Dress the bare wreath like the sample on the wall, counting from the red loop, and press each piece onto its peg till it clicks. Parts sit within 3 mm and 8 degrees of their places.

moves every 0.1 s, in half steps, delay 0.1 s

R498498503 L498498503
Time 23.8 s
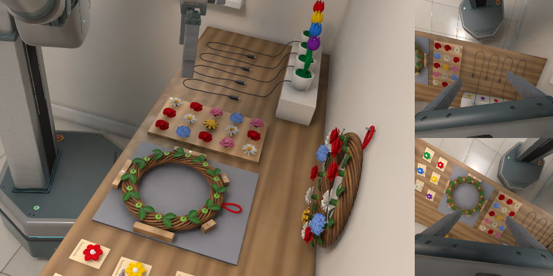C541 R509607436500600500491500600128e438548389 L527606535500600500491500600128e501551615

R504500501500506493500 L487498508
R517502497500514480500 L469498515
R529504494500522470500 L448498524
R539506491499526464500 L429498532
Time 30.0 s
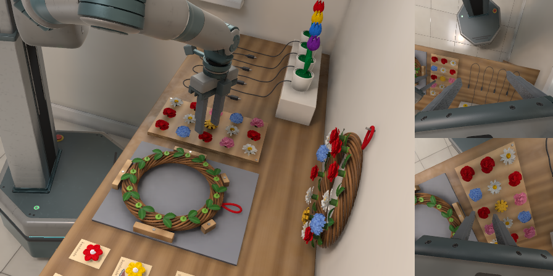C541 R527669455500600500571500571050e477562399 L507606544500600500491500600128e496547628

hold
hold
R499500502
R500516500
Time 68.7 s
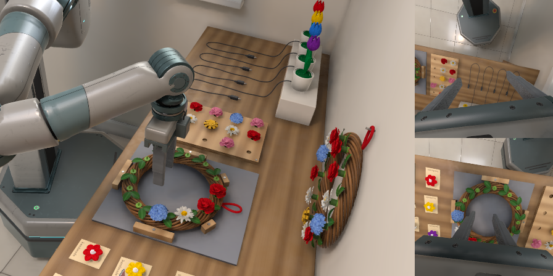C541 R502663408500600499526501597050e429613373 L507606544500600500491500600128e496547628

R493500648
R493498648e589388513
R494500647e603382526
R496500648
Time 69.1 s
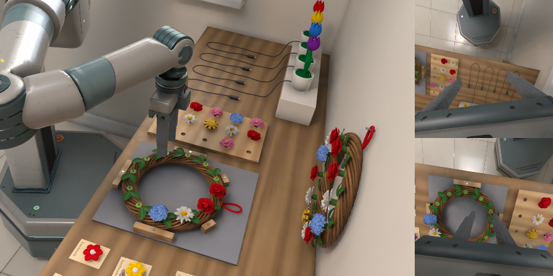C541 R501663432501600498526501597050e442595374 L507606544500600500491500600128e496547628

R494502650
R494504650
R494508647
R494514640
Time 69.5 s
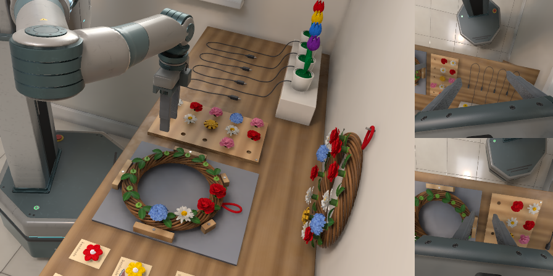C541 R501664452500600499526501597050e459580382 L507606544500600500491500600128e496547628

R494520627e627422608
R494522602e602442597
R496520576
R497514548
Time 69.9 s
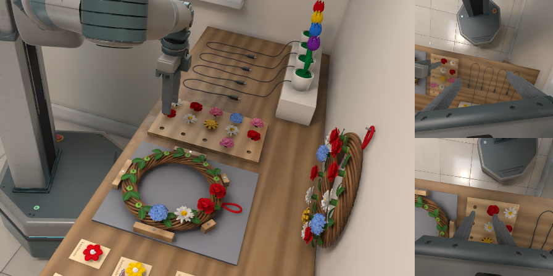C541 R500667473500600499526501597050e480566399 L507606544500600500491500600128e496547628

hold
hold
hold
hold
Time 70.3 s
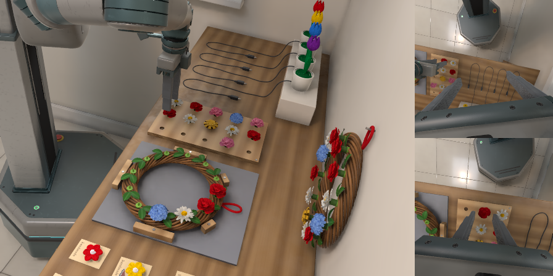C541 R500669478500600500526500597050e485563404 L507606544500600500491500600128e496547628

hold
hold
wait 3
R500516500
R500534500e519506514
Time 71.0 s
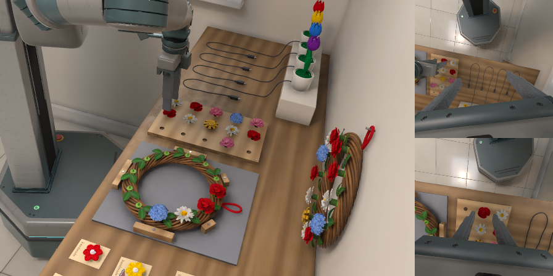C541 R500669479500600500526500597050e485564404 L507606544500600500491500600128e496547628

R498546499e525502521
R498546499e525504521
R497538500e521510515
R497528500
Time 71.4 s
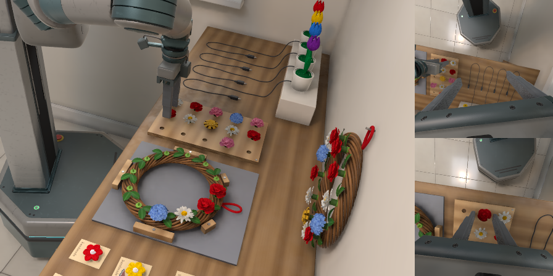C541 R501676478500600500526500597050e489564407 L507606544500600500491500600128e496547628

hold
hold
R498500503
R498498503500500500474
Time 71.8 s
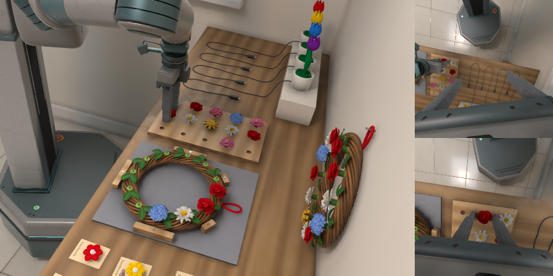C541 R500679478500600500526500597050e490566408 L507606544500600500491500600128e496547628

hold
hold
hold
R499496502
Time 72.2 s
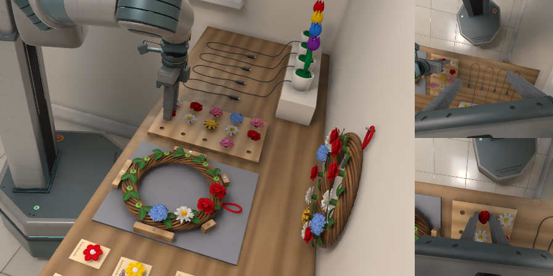C541 R500679478500600500526500597028e490566408 L507606544500600500491500600128e496547628

R499482502
R497464500
R498436493
R496416482
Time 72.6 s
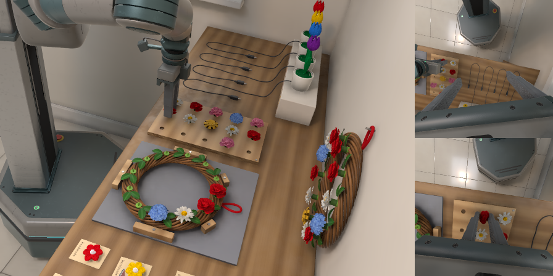C541 R500674478500600500526500597026e488563407 L507606544500600500491500600128e496547628

R495416452
R492430420
R490454391e374548395
R489476376e369582391
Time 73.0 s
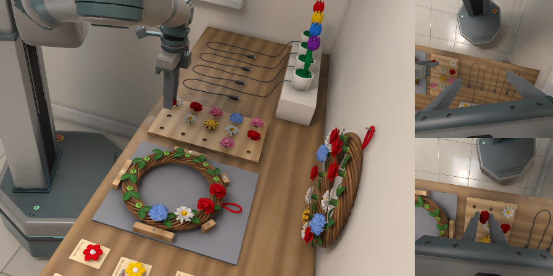C541 R500663469501600500526500597026e476560399 L507606545500600500491500600128e496547628

R488490367e365610396
R489498366e369628411
R488500365e373650427
R489500363
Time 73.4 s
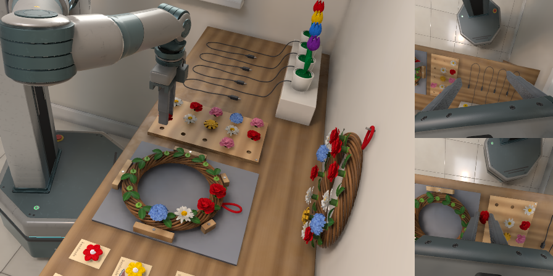C541 R499661448501600501526499597026e453576381 L507606544500600500491500600128e496547628

R488500365
R488502365e416686486
R488502365e432658502
R487502362e435610507
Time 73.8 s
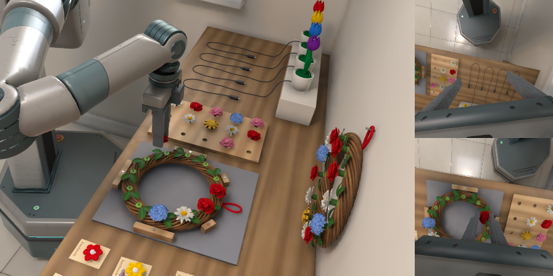C541 R498661426501600502525498597026e434608373 L507606544500600500491500600128e496547628

R484500362e438566507
R484500362496502502500e439530502
R485500368e444502499
R488498377e455484497
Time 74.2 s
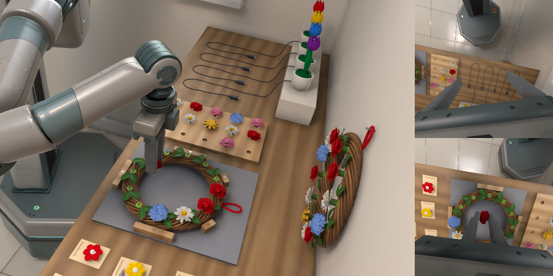C541 R496662404500600502525498597026e423624374 L507606544500600500491500600128e496547628

R492496400e464480496
R493496425e480484497
R496496455
hold
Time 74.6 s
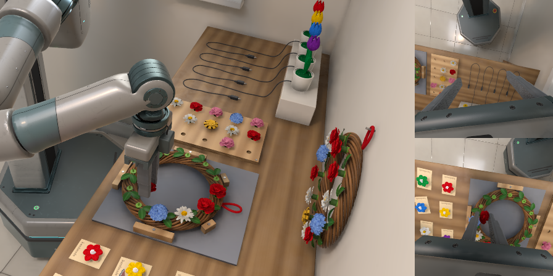C541 R495662388500600501526499597026e416622374 L507606544500600500491500600128e496547628

hold
R498498499
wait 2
R481516506
R467534511
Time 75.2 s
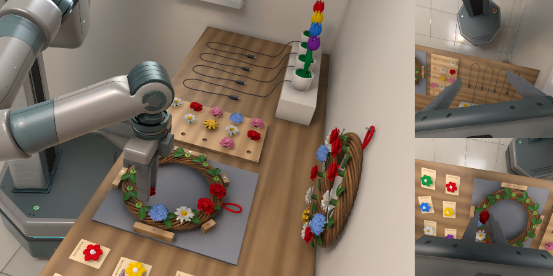C541 R495662386500600500526500597026e416622374 L507606544500600500491500600128e496547628

R467542511
R480536507
R490528503
R496522502
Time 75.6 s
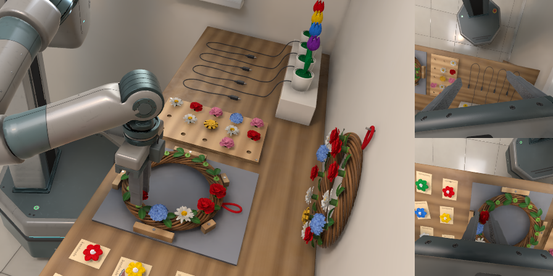C541 R491668388500600500526500597026e411626375 L507606544500600500491500600128e496547628

R499514502
hold
hold
hold
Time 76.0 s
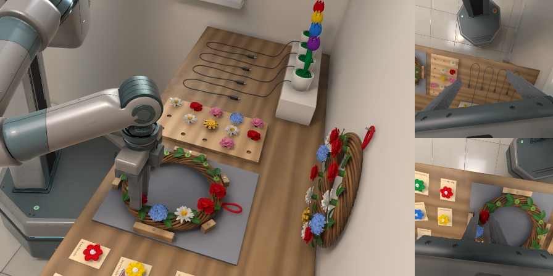C541 R491670388500600500526500597026e410627375 L507606544500600500491500600128e496547628

hold
R497502500500500500524
hold
hold
hold
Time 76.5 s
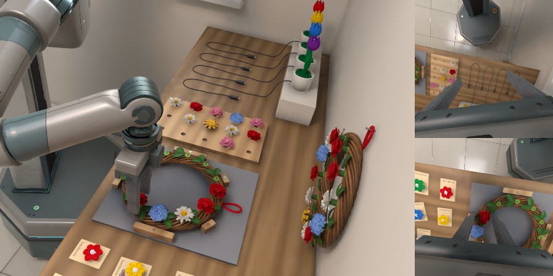C541 R491671388500600500526500597050e410628375 L507606544500600500491500600128e496547628

R498484503
R498466503
R499456502
R499460502
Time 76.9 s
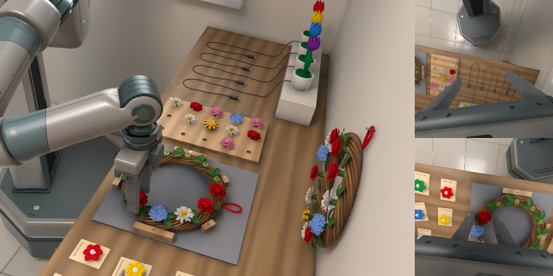C541 R491668388500600500526500597050e411627375 L507606544500600500491500600128e496547628

R499474502
hold
hold
hold
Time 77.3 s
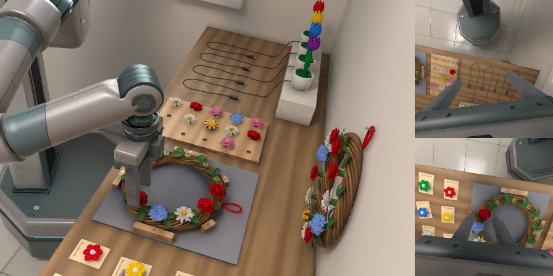C541 R491664388500600500526500597050e412626375 L507606544500600500491500600128e496547628

R497496500500500500463
hold
hold
hold
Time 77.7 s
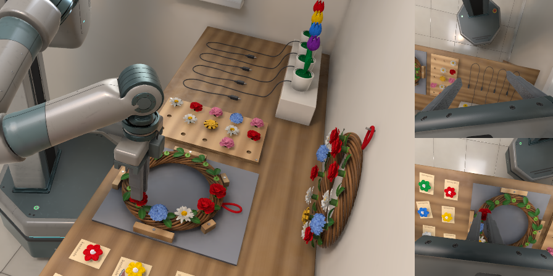C541 R491664388500600500526500597013e412626375 L507606544500600500491500600128e496547628

R499504502
R498516503
R498526503
R498530503
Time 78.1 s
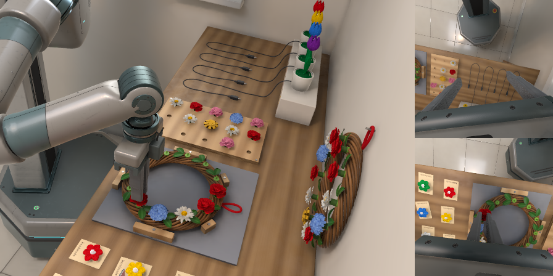C541 R491666388500600500526500597013e412627375 L507606544500600500491500600128e496547628

R497526500
R497522500
R497518500
hold
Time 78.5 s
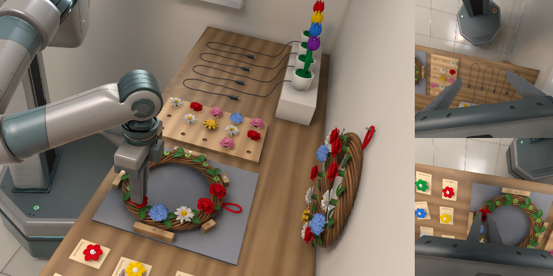C541 R491667388500600500526500597014e411627375 L506606545500600500491500600128e496547628

hold
R499496504
R501478516500500500536
R512470548e523472492
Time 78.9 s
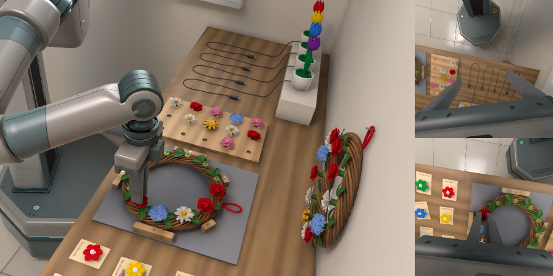C541 R491667388500600500526500597014e411627375 L507606544500600500491500600128e496548628

R522468585
R529478613
R532490625
R534496629
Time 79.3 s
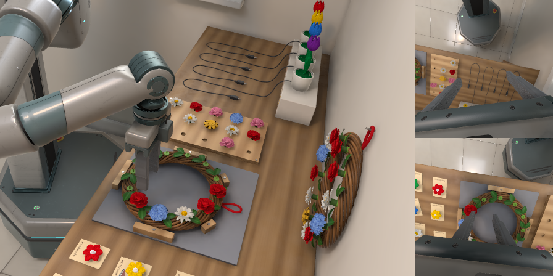C541 R495663401500600499526501597050e417621373 L507606545500600500491500600128e496547628

R536500630
R536500630
R535500632
R536498633
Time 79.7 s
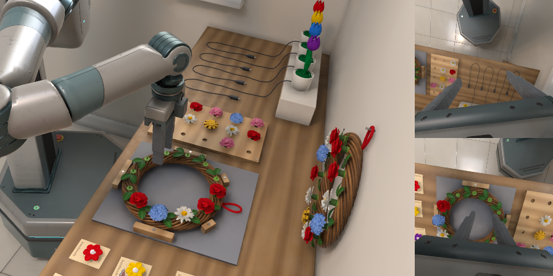C541 R501664422500600499526501597050e431608372 L507606544500600500491500600128e496547628

R535498635e624392534
R535500635e629388547
R535502635e634390564
R536504633e635394576
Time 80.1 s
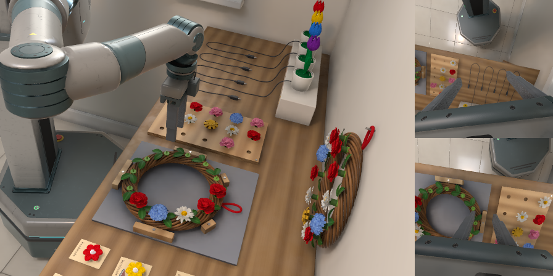C541 R507664443500600499526501597050e451589377 L507606544500600500491500600128e496547628

R536506630e633394593
R533514624e625414597
R532520612e613424600
R524522592e591440592
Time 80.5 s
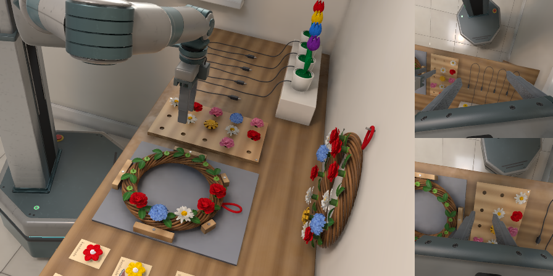C541 R513666466500600499526501597050e478569396 L507606544500600500491500600128e496547628

R518518567e565458570
R509510541e538478543
Re519492519
hold
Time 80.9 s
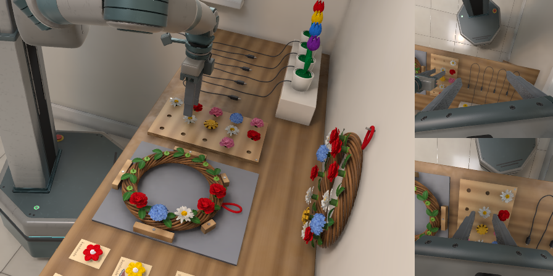C541 R515669474500600499526501597050e485563404 L507606544500600500491500600128e496547628

hold
hold
hold
R500518500
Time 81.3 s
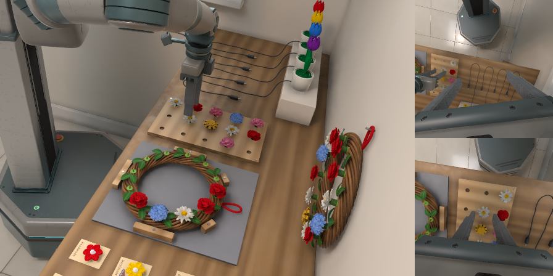C541 R516669474500600500526500597050e486563405 L507606544500600500491500600128e496547628

R500536500
R500548500
R500546500e521512513
R499538502e518500516
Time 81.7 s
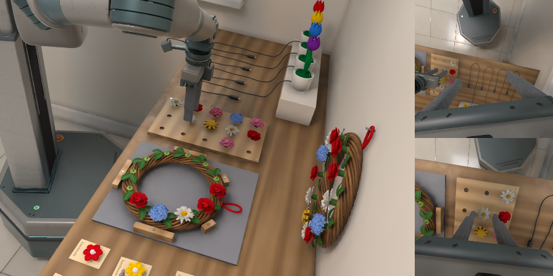C541 R516674474500600500526500597050e488565406 L507606544500600500491500600128e496547628

R497526500e514492518
Re509492514
hold
hold
